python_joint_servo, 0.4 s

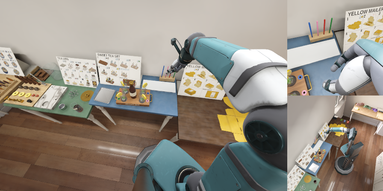R joints -45 16 91 54 65, 424 417 363, -38 39 -84, 88 -14 -46, 13, tips 15 27 124, 16 65 125, 6 44 73. Torso joints 674. Base. Head 44 57. Camera -11 222 792, 38 38 -84, 70 -71 0
arm.servo_j([-0.786, 0.277, 1.592, 0.947, 1.127])
arm.gripper.move(0.013)
arm.move_thumb(0.015, 0.027, 0.124)
arm.move_index(0.016, 0.065, 0.125)
arm.move_middle(0.006, 0.044, 0.073)
torso.move(0.674)
base.move(0.000, 0.000, 0.000)
head.move(0.775, 1.003)

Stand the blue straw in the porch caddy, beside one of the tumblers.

arm.servo_j([-0.779, 0.482, 1.361, 0.799, 0.524])
arm.gripper.move(0.012)
arm.move_index(0.016, 0.066, 0.125)
arm.move_middle(0.007, 0.044, 0.074)
